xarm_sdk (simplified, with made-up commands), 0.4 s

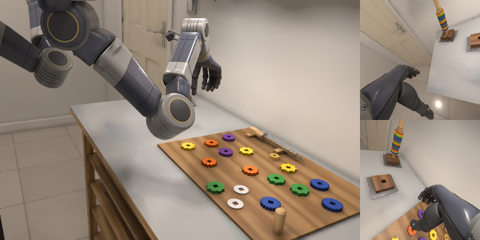R 514 -367 192, 2 9 -100, 99 -16 1, 58, tips 15 10 125, 21 83 126, 4 83 125, -12 83 122, -27 84 109. L 489 163 240, 0 0 -100, -100 0 0, 96, tips 15 12 123, 21 -106 124, 4 -106 125, -13 -107 122, -28 -104 102. Base. Camera -504 -727 501, 86 36 -37, 40 -91 5
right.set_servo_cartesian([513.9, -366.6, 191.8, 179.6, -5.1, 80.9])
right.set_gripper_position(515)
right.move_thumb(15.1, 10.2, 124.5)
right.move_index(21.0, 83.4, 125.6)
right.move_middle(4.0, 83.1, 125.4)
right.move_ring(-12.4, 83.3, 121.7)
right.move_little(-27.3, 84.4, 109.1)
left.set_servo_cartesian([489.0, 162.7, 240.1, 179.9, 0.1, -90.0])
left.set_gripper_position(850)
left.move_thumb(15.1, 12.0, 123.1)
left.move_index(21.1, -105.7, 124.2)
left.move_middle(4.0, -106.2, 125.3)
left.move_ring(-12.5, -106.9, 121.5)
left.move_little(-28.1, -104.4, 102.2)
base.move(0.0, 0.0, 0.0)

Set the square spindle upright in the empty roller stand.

right.set_servo_cartesian([535.2, -455.2, 151.0, 178.8, -8.8, 73.2])
right.set_gripper_position(285)
right.move_thumb(15.0, 23.5, 124.5)
right.move_index(21.0, 70.2, 125.7)
right.move_middle(4.0, 71.1, 125.4)
right.move_ring(-12.5, 71.4, 121.7)
right.move_little(-27.5, 70.8, 109.2)
left.set_servo_cartesian([489.1, 162.7, 239.8, 179.9, 0.1, -90.0])
base.move(-0.2, -0.1, 0.0)
